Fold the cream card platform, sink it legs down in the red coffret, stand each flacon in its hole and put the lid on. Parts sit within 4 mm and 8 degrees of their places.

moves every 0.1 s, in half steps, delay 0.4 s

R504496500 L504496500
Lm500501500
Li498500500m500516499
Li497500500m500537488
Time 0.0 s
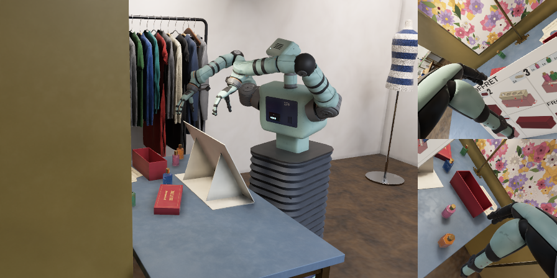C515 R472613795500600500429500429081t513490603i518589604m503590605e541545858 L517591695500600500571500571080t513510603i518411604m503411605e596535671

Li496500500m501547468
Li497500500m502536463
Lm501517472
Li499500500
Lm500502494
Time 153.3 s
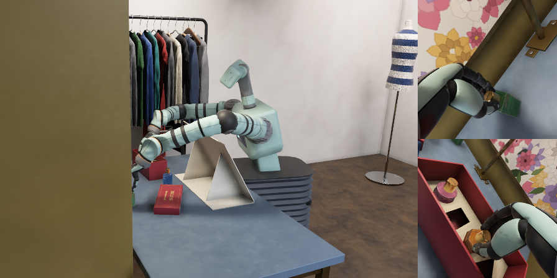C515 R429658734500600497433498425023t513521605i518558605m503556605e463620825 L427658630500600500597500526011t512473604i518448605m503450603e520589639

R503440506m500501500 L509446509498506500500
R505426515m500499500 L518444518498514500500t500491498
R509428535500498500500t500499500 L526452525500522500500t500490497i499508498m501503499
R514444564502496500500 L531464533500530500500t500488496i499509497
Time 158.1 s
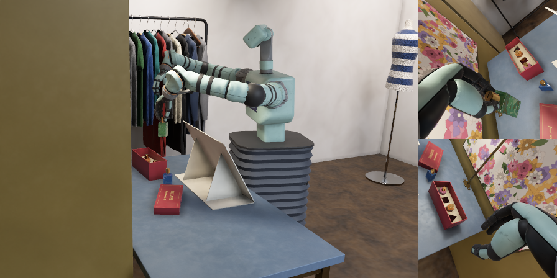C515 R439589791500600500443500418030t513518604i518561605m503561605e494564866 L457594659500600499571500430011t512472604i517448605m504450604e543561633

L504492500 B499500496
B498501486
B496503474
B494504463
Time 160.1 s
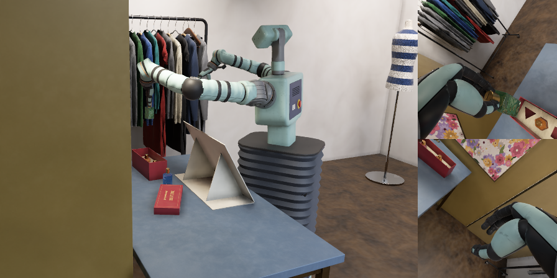C515 R496588856500600500405500468030t513518604i518561605m503561605e584564883 L432593740500600499514499401011t512472604i517448605m504450604e486562667

hold
hold
hold
hold
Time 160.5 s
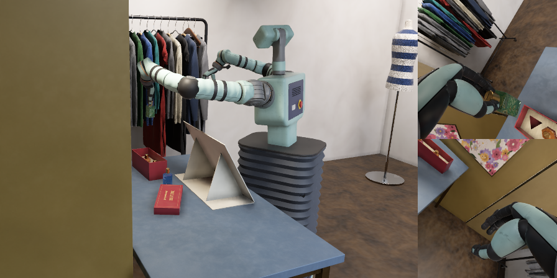C515 R501589859500600500404500472030t513518604i518561605m503561605e592564882 L432593746500600499510499401011t512472604i517448605m504450604e482562672

hold
L506516484502504504500
L511538469501508506500
L515558451503510508500
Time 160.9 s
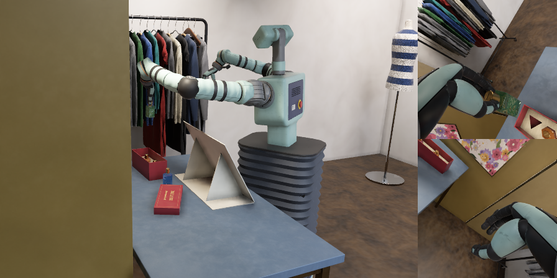C515 R501588859500600500404500472030t513518604i518561605m503561605e592564882 L432593746500600499510499401011t512472604i517448605m504450604e482562672

L518572441503514512500
L518578437503516512500
L518580437503514512500
L517582443503514512500
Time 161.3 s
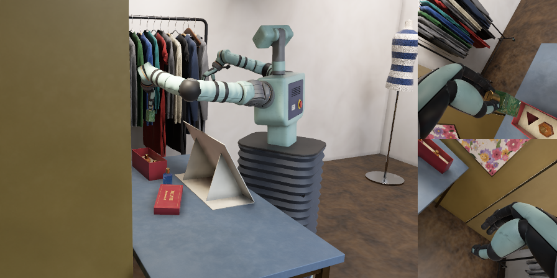C515 R501589859500600500404500472030t513518604i518561605m503561605e592564882 L433600741496600500506501400011t512472604i517448605m504450604e484564668

L515580453503512510500
L509566471
L505546490500502502500
L502524500e495508506
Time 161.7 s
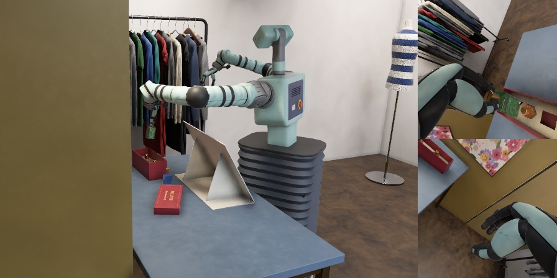C515 R501588859500600500404500472030t513518604i518561605m503561605e592564882 L436618728486599504495503400011t513472604i517448605m504450604e492569656

hold
hold
hold
L504514498500500502500
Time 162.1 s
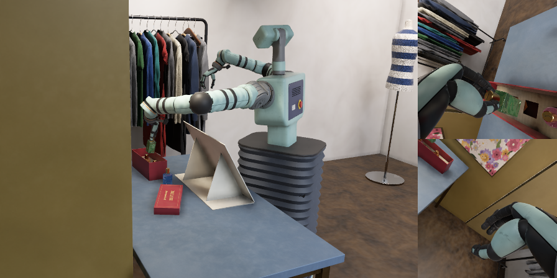C515 R501588859500600500404500472030t513518604i518561605m503561605e592564882 L437632723483598506491504401011t513472604i517448605m504450604e495574652

L504532496500500504500
L504540498
L504542498
L502536500
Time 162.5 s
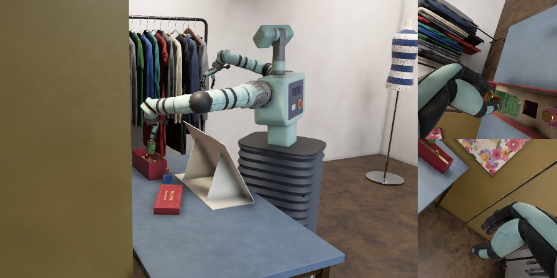C515 R501589859500600500404500472030t513518604i518561605m503561605e592564882 L437633723483598506491504401011t513472604i517448605m504450604e495574652

L502530500
L504520500
L504510498
L510504499
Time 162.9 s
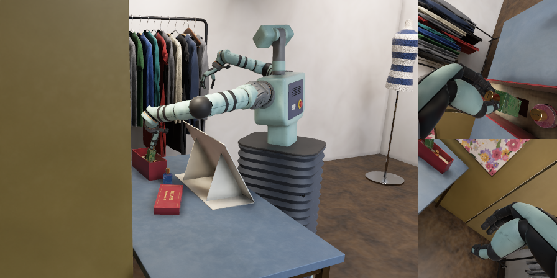C515 R501589859500600500404500472030t513518604i518561605m503561605e592564882 L437643722482598505491504401011t513472604i517448605m504450604e495578653

L514498499
L510496497
L507496495
L504498498
